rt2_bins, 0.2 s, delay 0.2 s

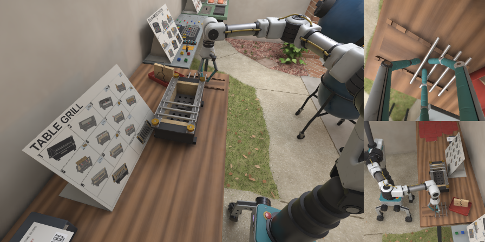R 625 -497 881, -1 1 -100, 99 13 -1, 25, tips 0 -19 200, 16 9 199, -16 9 199. Base. Camera 447 443 1462, 22 -68 -70, -94 -34 3

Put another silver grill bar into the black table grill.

0 128 128 128 128 128 128 222 128 130 128 127 127 128 130 127 128 128 128 128
